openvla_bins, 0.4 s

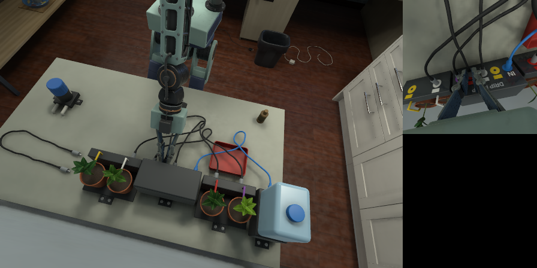R -121 80 673, -17 83 52, 98 21 -1, 12. Base. Camera 703, 8 -45 -89

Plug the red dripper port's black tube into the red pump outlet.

125 138 120 123 128 128 0 128 128 128
